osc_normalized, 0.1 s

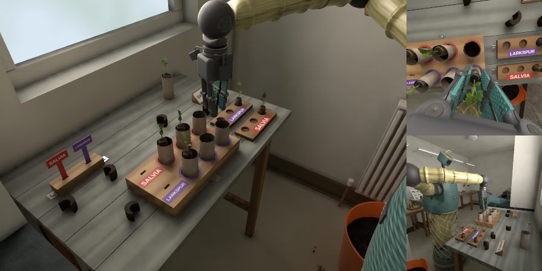R 666 -124 1018, 0 0 -100, -34 -94 0, 22. Camera 258 434 1451, 49 -61 -62, -78 -62 0

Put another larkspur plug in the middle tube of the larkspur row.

[-0.034, 0.091, 0.007, -0.004, -0.004, 0.108, 0.64]
